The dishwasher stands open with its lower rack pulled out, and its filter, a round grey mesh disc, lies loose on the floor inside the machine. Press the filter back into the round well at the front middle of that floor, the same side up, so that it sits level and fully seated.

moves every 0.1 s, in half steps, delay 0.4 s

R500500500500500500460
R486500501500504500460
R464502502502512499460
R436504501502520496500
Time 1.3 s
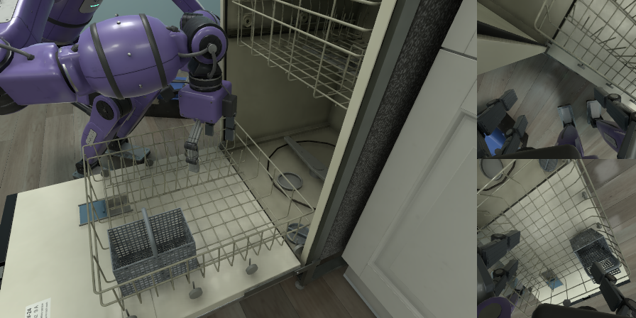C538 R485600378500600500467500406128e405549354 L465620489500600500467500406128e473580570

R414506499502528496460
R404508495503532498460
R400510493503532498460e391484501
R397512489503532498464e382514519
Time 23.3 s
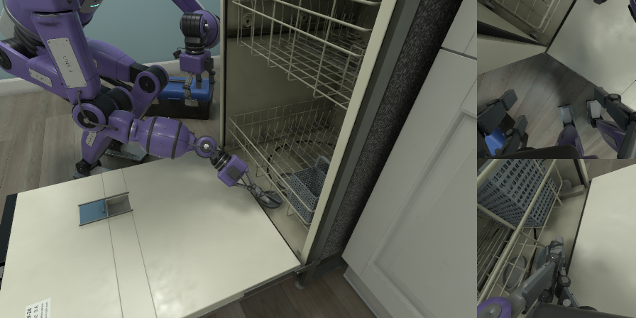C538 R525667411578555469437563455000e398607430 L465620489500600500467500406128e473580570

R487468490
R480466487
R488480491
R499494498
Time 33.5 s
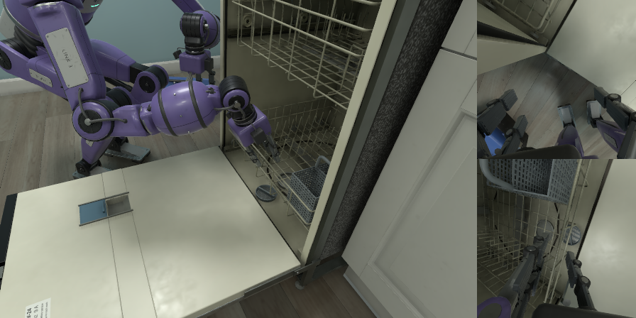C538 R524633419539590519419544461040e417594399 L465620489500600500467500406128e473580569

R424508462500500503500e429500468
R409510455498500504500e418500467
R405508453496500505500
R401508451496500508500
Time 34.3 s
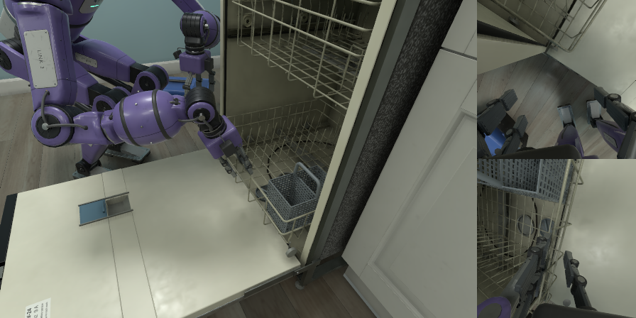C538 R501636408538590518419543461031e397595392 L465620489500600500467500406128e473581570

R400506450498500507500
R401506451498500507500
R401506451496500508500
R401506451
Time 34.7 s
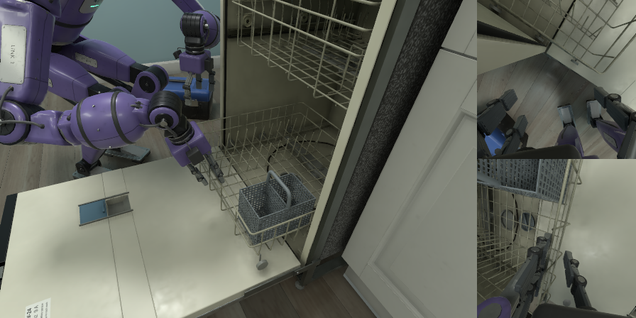C538 R481636398536592517417539460031e377591387 L465620489500600500467500406128e473581570

R401506451498500507500
R401506451496500508500
R401506451
R400506453496502505500
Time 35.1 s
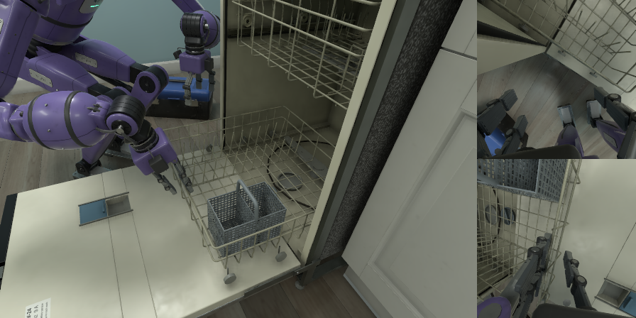C538 R460636388533593516416536460031e358584384 L465620489500600500467500406128e473581570

R400506453496500508500
R401504451496500508500
R402504453498500507500
R413504457
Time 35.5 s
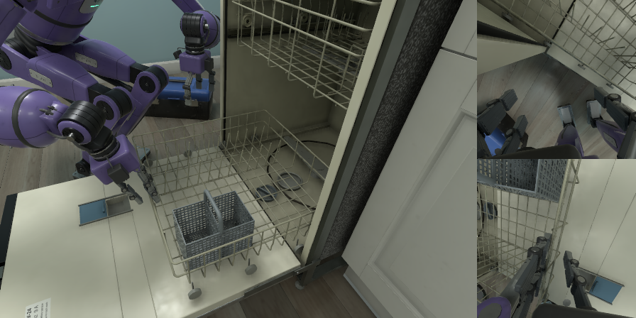C538 R439636378530594515415534459031e340574385 L465620489500600500467500406128e473581570

R429504465496500505500
R452504476
R468504484
R484502492
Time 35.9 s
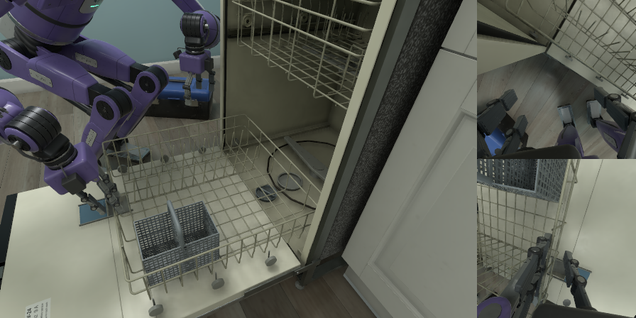C538 R419636369527595513414530459031e326563388 L465620489500600500467500406128e473581570

R492502496
hold
hold
R492502496
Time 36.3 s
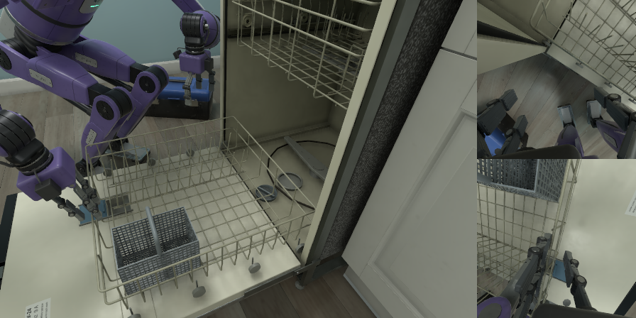C538 R410637364526596512414528458031e320558391 L465620489500600500467500406128e473581569

R488496494
R493470498500500500500
R507438502502500499500
R522424509504500495500
R536432518504500492500
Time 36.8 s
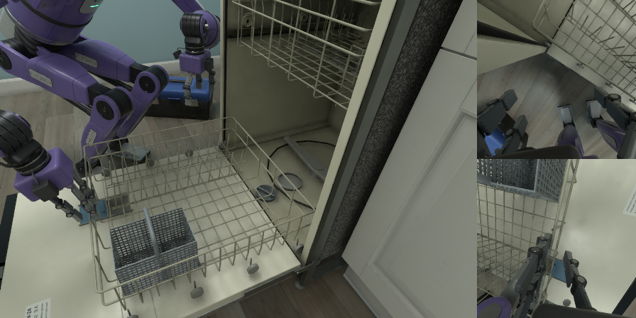C538 R409637364525596512414528458031e319558391 L465620489500600500467500406128e473581569

R563452531504500489500
R586472541504500489500
R596482545504500489500e550546477
R596482545504500489500
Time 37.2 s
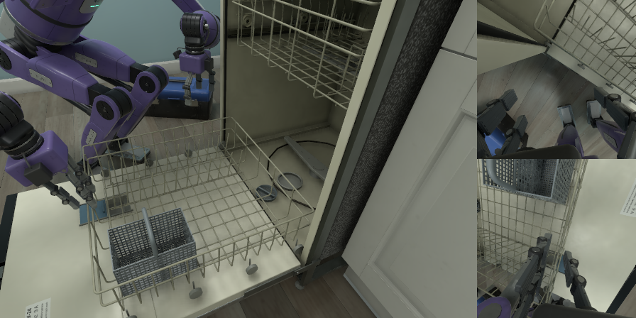C538 R412624365528595513414531459030e318553390 L465620489500600500467500406128e473581569

R595482547506500488500
R595484547506500488500
R595484547503500488500
R595486547503500488500
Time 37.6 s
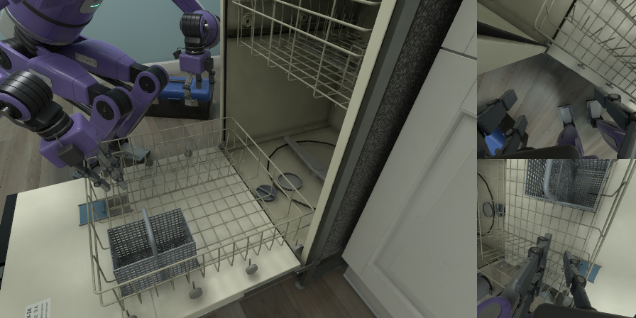C538 R430618374535592516417539460030e325558385 L465620489500600500467500406128e473581569

R595486547505500486500
R596488545506500488500
R596490545504500489500
R594490545503500488500
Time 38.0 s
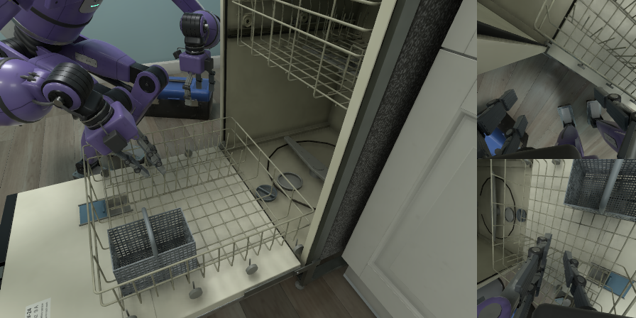C538 R451614384543589518420546461030e339567380 L465620489500600500467500406128e473580569

R593490548505502486500
R595492547506502488500
R596496545504500489500
R595496547504500489500
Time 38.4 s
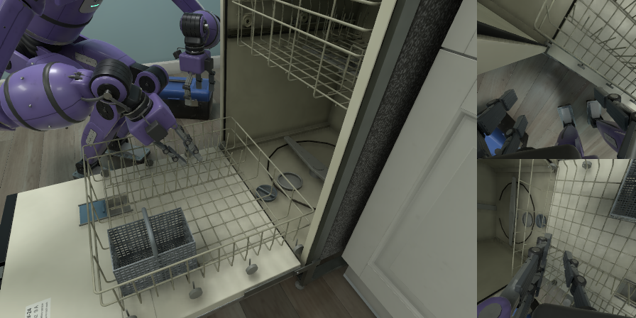C538 R472612393550584521424554463030e356576377 L465620489500600500467500406128e473580569

R595498547504500489500
R595502547502500489500
R595506547502500489500
R594510545503502490500
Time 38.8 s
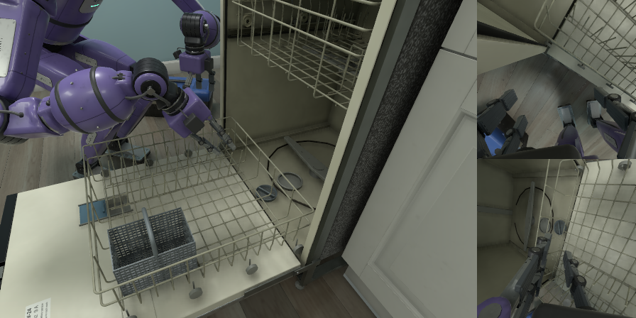C538 R493611403557579523429561465030e375584379 L465620489500600500467500406128e473580569

R594516545503502490500
R591524545503500490500
R590532543501500492500
R587540543500502493540
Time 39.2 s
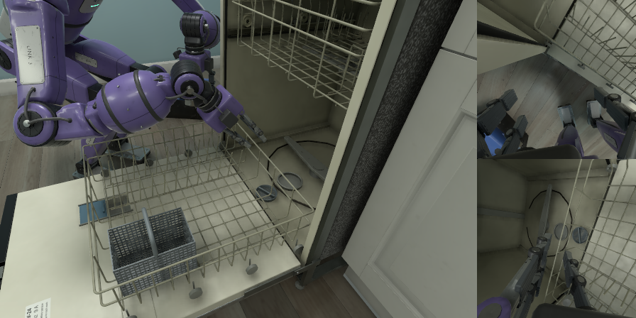C538 R514611413562574525434567466030e393590385 L465620489500600500467500406128e473580569

R583550541499502496540
R576560538497502500540
R568570534494502505540
R560578530491502512540
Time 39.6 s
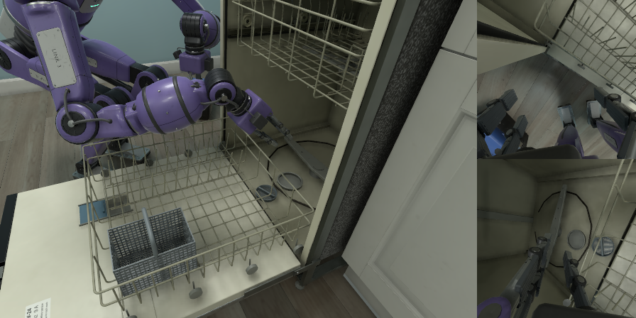C538 R534617423567570526438571468030e410593394 L465620489500600500467500406128e473580569

R544584522487504520540
R528582514485504526540
R511574504483502530525
R497566500482502533500
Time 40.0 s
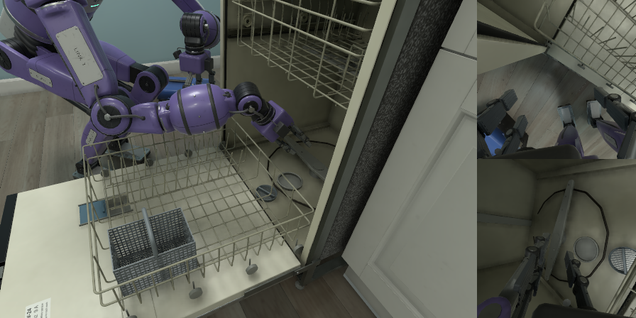C538 R550630431566572523436569466044e425593405 L465620489500600500467500406128e473580569

R486558495482504533500
R481554492484504532500
R476552488484502529500
R473546488485502526500
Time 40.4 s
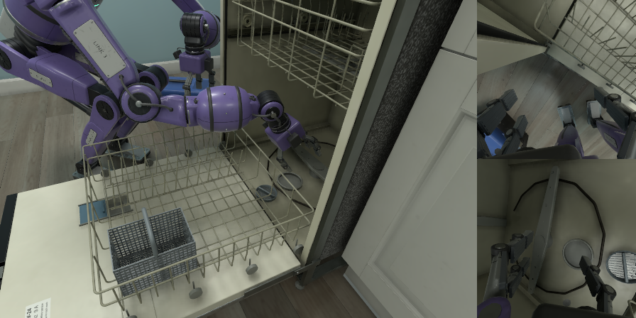C538 R556646433550586513423551460095e440588414 L465620489500600500467500406128e473580569

R474536489488502521500
R478528491491502514500
R488516494496500508500
R496504498
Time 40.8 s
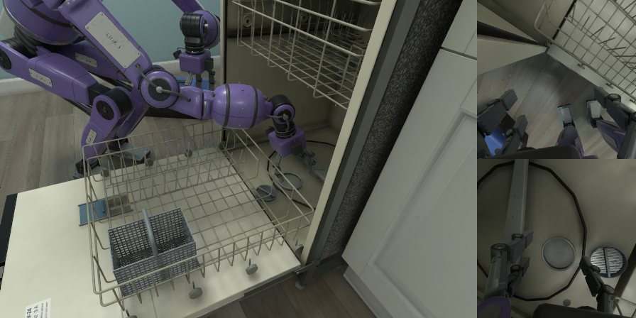C538 R552658431529596501413527458095e451582420 L465620489500600500467500406128e473580569

hold
hold
R493514500499498498500
R485526504499496498500
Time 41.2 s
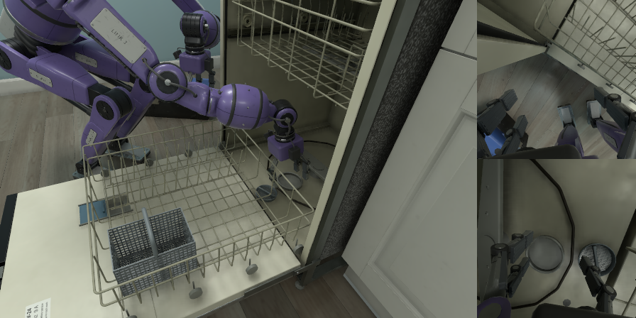C538 R548663430520598496411516457095e455579424 L465620489500600500467500406128e473580569

R487530502498496501500
R493524500
R493514508500502500500
R489508518501504502500
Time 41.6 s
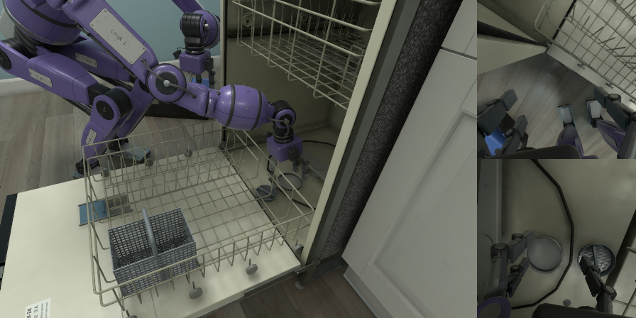C538 R547665430520598496412517456095e455579423 L465620489500600500467500406128e473580570

R484504532500506503500
R478504541500508503500
R471502552500512503500
R469502558497516502500
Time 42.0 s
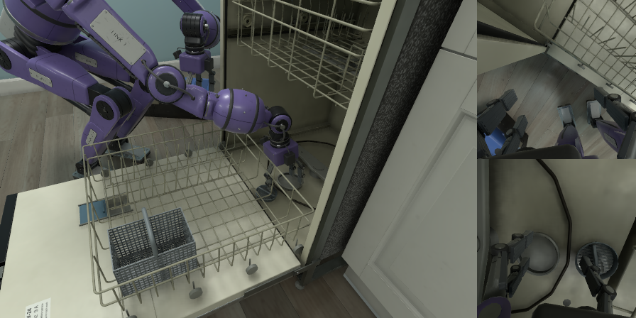C538 R545669431520598496412516456095e454580425 L465620489500600500467500406128e473580570

R471500564498522501500e481518524
R477498562500528497500
R484498555503532498500
R489500548506534498500
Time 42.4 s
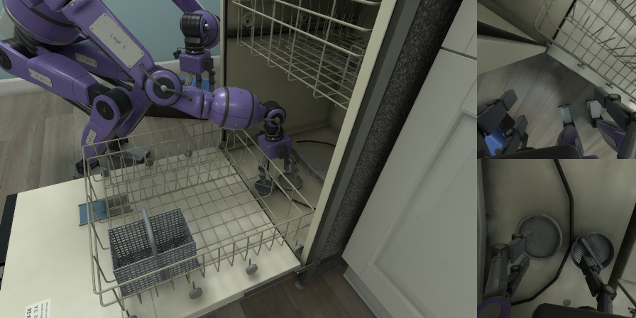C538 R540670441517598494408514463095e450584428 L465620489500600500467500406128e473580570

R494500542509534498500
R497500540512532499500
R502500539512532499500
R504502539511532502500
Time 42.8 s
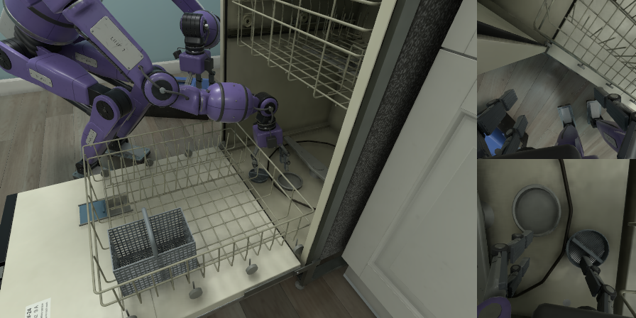C538 R535669454517598491403516484095e447588434 L465620489500600500467500406128e473581569

R508502537510530503500
R511500534508526501500
R512500529506520498500
R510498523502512499500
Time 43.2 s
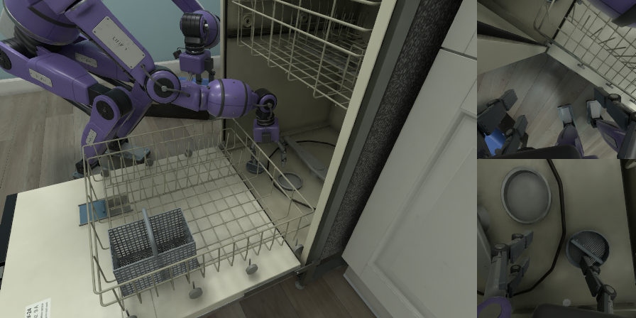C538 R535670462516599495402517510095e447588441 L465620489500600500467500406128e473581569

R508486511
R503474500500496500500
R491470494500482503500
R480472497498466507460
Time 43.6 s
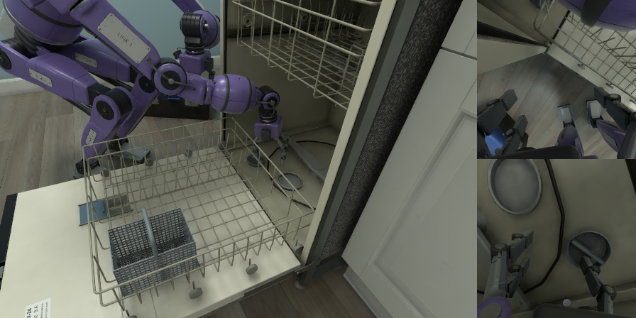C538 R537670469515599497405515528095e450584447 L465620489500600500467500406128e473581569

R479478498497462510460
R479488496497464510460
R482490496498466507500
R483490498498468507460e498502481
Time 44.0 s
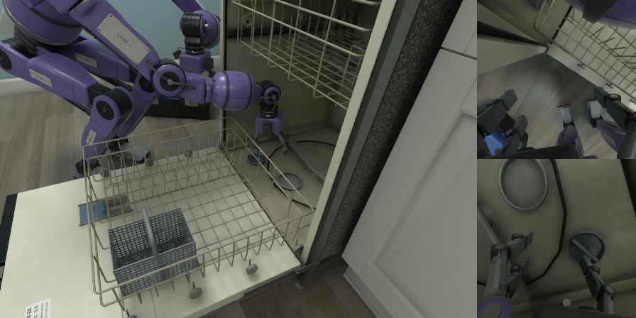C538 R537664470514599498403514520095e450585447 L465620489500600500467500406128e473581570

R484492499499468506476e501500482
R483494498500468507500
R483496498500468507500
R485496496499468506500
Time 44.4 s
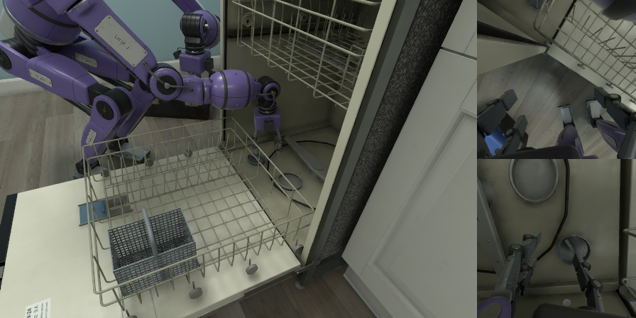C538 R532661469509600499401508493059e448587443 L465620489500600500467500406128e473581570

R484500499499468506500
R487502500499468506500
R489502498499470506500
R492502499500476503500
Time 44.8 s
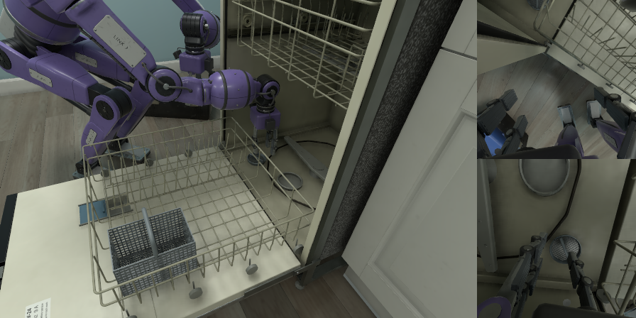C538 R529660469504600500405504469045e448587440 L465620489500600500467500406128e473580570

R496502498501488502500
hold
R500500500500500500500
hold
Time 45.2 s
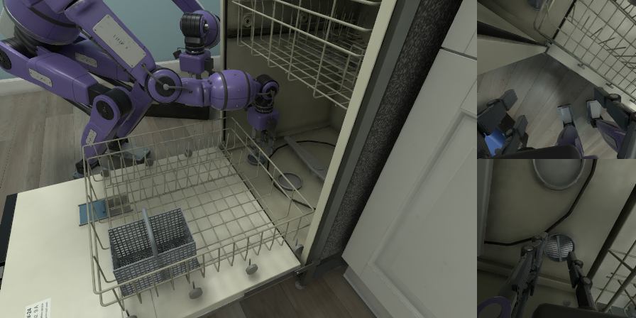C538 R526660468500600500415500448045e448587438 L465620489500600500467500406128e473580570

R498500501500498500481
R498500501500494500500
R497502500500488500500
R496510501500482500500
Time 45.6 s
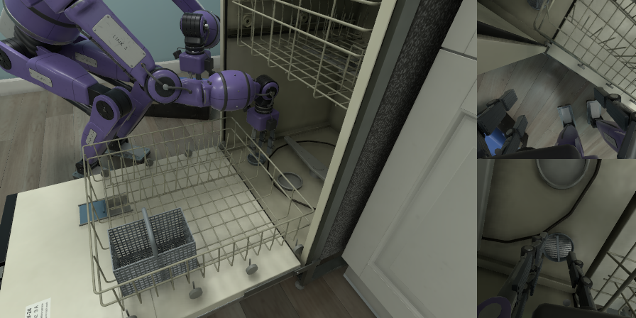C538 R525660468500600500417500445045e448587437 L465620489500600500467500406128e473580570

R493518500500480500500
R493522500500484500500
R496522501500488500500
R498522501
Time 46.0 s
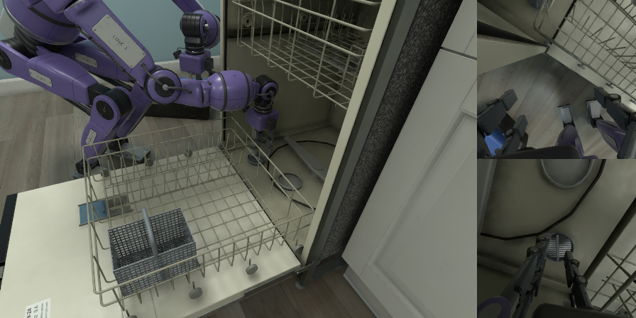C538 R525661468500600500421500439027e447587437 L465620489500600500467500406128e473580570

R500520500500498500500
R500518500
R500514500
hold
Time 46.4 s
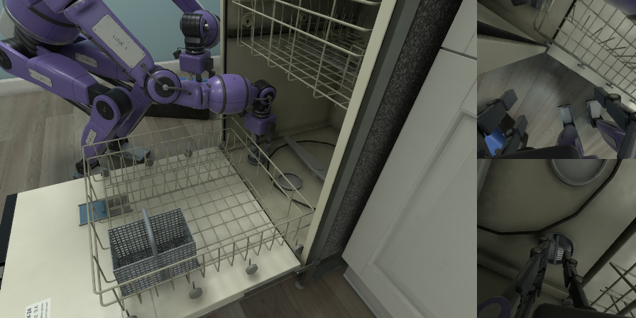C538 R524666469500600500428500431026e447587437 L465620489500600500467500406128e473580570

hold
R499506498500500500474
hold
hold
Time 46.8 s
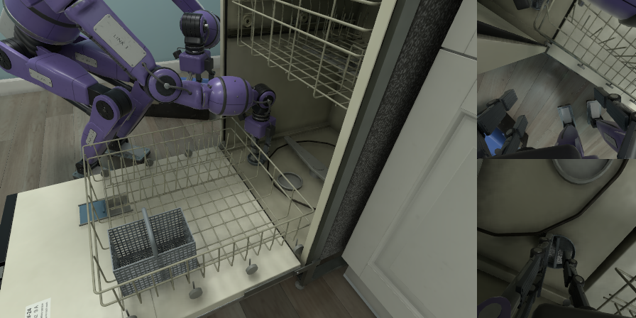C538 R524668469500600500428500430026e448587438 L465620489500600500467500406128e473580570

hold
hold
hold
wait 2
R499502498
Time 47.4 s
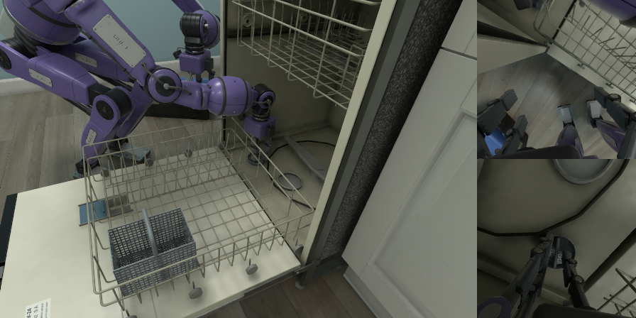C538 R524668469501600500428501430021e447587438 L465620489500600500467500406128e473580570

R499494498
R499484498
R503474500
R500472500
